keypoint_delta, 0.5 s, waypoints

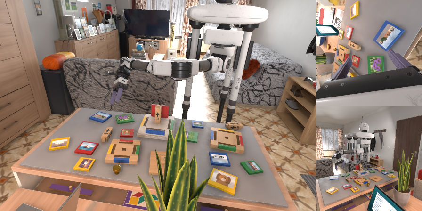R -222 456 926, -23 75 -62, -44 49 75, 106. Base. Camera 568, 1 46 89, 100 -3 0

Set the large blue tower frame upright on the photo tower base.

R435518500541547534430437459 B500500500
